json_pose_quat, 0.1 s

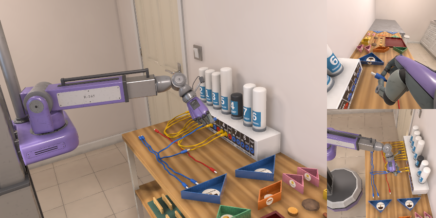R 684 -318 171, 53 -7 -85, -31 -94 -11, 0, tips 17 37 105, 19 57 103, 7 32 69, -8 28 64, -17 31 56. Base. Camera -7 -1365 767, 38 85 -38, 89 -44 -11
{"arm": {"position": [0.684, -0.318, 0.171], "rotation": [0.012, -0.946, 0.166, -0.278], "gripper": 0.000, "thumb": [0.017, 0.037, 0.105], "index": [0.019, 0.057, 0.103], "middle": [0.007, 0.032, 0.069], "ring": [-0.008, 0.028, 0.064], "little": [-0.017, 0.031, 0.056]}, "base": [0.000, 0.000, 0.000]}

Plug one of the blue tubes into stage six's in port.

{"arm": {"position": [0.696, -0.342, 0.107], "rotation": [0.048, -0.975, 0.086, -0.198], "thumb": [0.022, 0.063, 0.080], "index": [0.024, 0.036, 0.086], "ring": [-0.008, 0.028, 0.063], "little": [-0.016, 0.031, 0.057]}}
